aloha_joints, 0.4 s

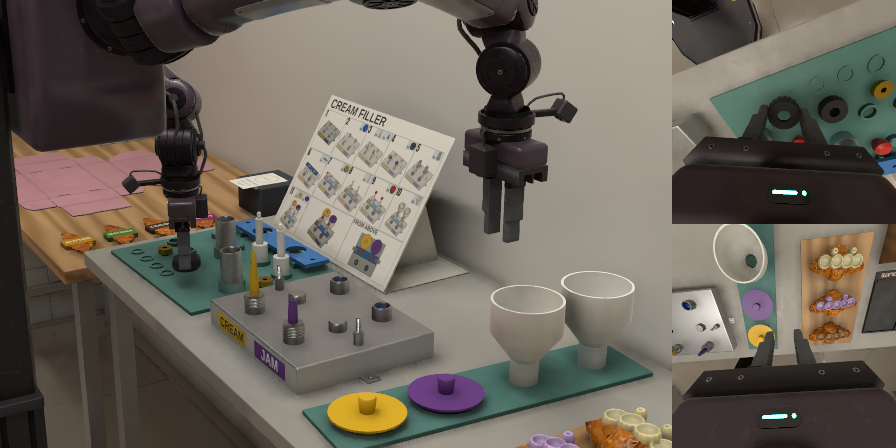R joints 121 60 -133 100 -72 12 126, 475 -360 1145, 0 0 -100, 1 -100 0, 28. L joints 72 69 -122 108 -44 -20 100, 315 331 909, 1 0 -100, 38 93 1, 45. Torso joints 935. Base. Camera -366 -1400 1613, 47 82 -33, 87 -50 -1
[1.265, 1.212, -2.134, 1.891, -0.764, -0.351, 1.746, 0.41, 2.117, 1.041, -2.324, 1.739, -1.255, 0.214, 2.193, 0.25, 0.935, 0.000, 0.000, 0.000]

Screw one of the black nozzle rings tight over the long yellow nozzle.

[1.377, 1.248, -2.023, 2.104, -1.027, -0.370, 1.976, 0.32, 2.115, 1.038, -2.324, 1.735, -1.253, 0.215, 2.191, 0.25, 0.935, 0.000, 0.000, 0.000]
